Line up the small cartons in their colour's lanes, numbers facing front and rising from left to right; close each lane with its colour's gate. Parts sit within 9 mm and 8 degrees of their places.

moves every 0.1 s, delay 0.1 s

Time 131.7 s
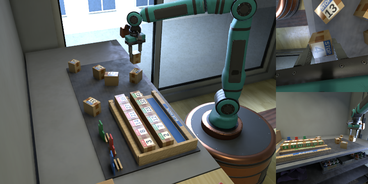C534 R497683612500600501413500450050

R514500458500501499497
R518500446500502499497
R521501436500502500497
R522501431499502500497
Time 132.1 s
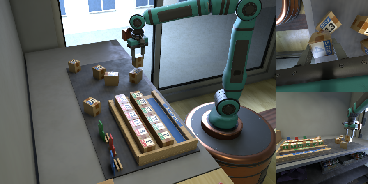C534 R502683596500600501412501452050

R524501429499502500500
R524500428
R524500428499502500497
R523500428499502500497
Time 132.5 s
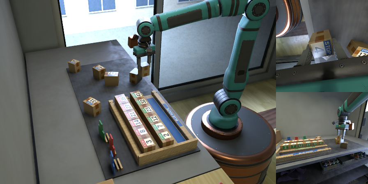C534 R511683570500600501411500454050

R523501428499502499497
R523501428499502499497
R523501428499502499497
R524500428499502500497
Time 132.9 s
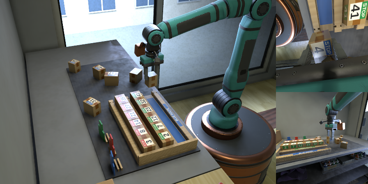C534 R519683543500600501410500456050

R524500428499502500500
R524500428499502500500
R523501428498502499500
R523501428498502499497
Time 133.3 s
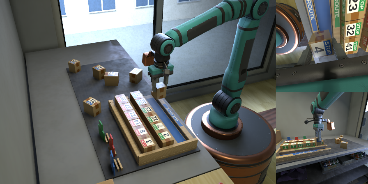C534 R528683517499600501409500459050

R523501428499502499497
R523500428499502500497
R523500428499502499497
R523500429499502499497
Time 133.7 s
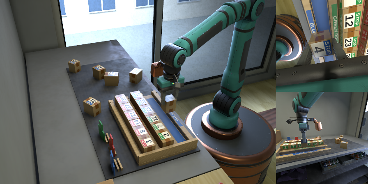C534 R537683491499600501408500461050

R521502434499502499497
R518505442499502500497
R513513456
R509520469
